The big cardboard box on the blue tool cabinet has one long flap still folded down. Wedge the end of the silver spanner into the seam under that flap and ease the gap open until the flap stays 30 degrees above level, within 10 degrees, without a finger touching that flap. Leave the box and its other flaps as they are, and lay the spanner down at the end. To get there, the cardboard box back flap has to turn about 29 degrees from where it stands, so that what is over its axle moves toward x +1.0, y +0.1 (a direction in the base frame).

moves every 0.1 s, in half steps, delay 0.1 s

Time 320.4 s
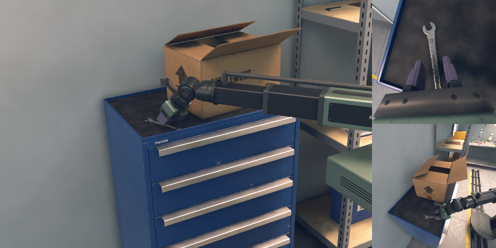C524 R472675662450575543565500576036e519639630

R500442500e505456497
R500448500e503456500
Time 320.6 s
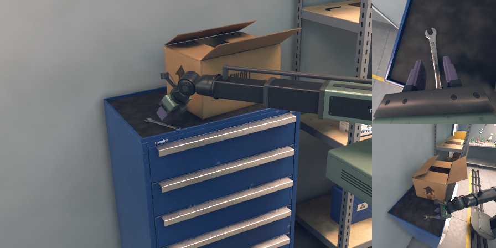C524 R472668662449574544565500576036e519632629

R500454500e500458500
R500462500e496458505
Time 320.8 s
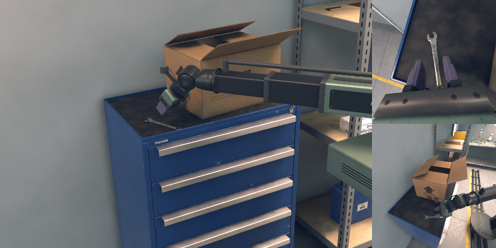C524 R472664662449574544565500576036e519629629

Re498476503
R500496500
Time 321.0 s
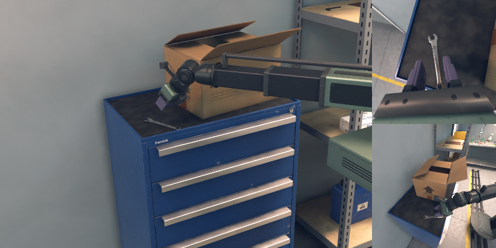C524 R472660662450575543565500576036e519624630

hold
hold
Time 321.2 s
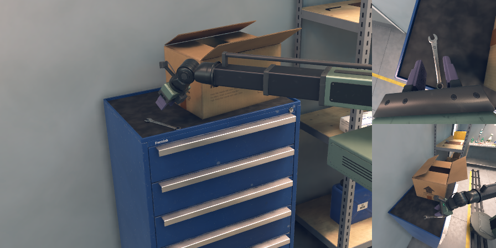C524 R472660662450575543565500576036e519623630

hold
hold
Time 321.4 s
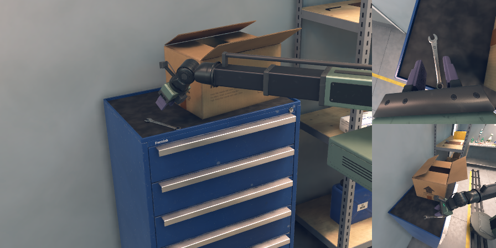C524 R472660662450575543565500576036e519624630

hold
hold
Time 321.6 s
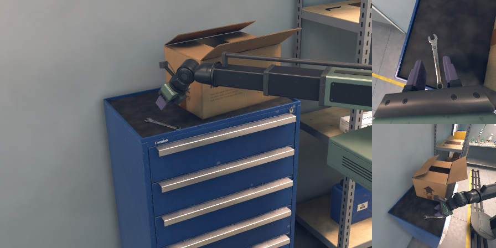C524 R472660662450575543565500576036e519624630

hold
hold
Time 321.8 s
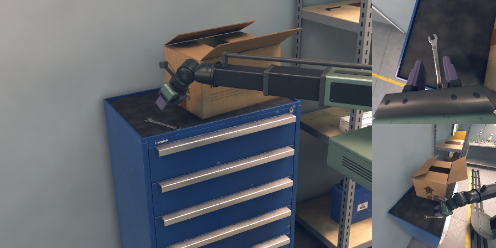C524 R472660662450575543565500576036e519624630

hold
hold
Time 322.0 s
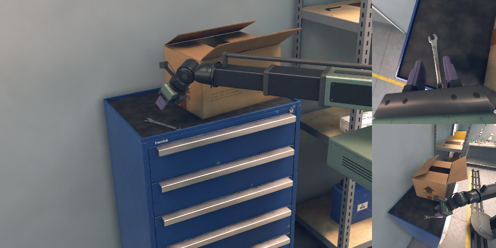C524 R472660662450575543565500576036e519624630

done
